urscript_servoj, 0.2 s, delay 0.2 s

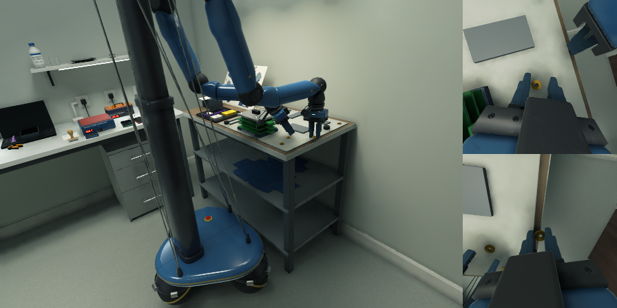R joints 11 9 82 0 -91 -28, 485 -293 814, 0 0 -100, 30 -96 0, 20. L joints -55 13 74 -17 -60 34, 430 -189 828, 46 -23 -85, -44 -90 0, 35. Torso joints 756. Base. Camera -430 -992 1296, 49 75 -44, 81 -58 -10
servoj([0.1899, 0.1567, 1.4364, 0.0009, -1.5894, -0.4900]) # right
rq_move(200) # right
servoj([-0.9605, 0.2192, 1.2948, -0.2900, -1.0405, 0.5879]) # left
rq_move(159) # left
set_torso([0.756])
set_base([0.000, 0.000, 0.0000])

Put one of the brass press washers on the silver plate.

servoj([0.1900, 0.1573, 1.4355, 0.0011, -1.5892, -0.4901]) # right
rq_move(255) # right
servoj([-0.9585, 0.2217, 1.2519, -0.2953, -1.0009, 0.5968]) # left
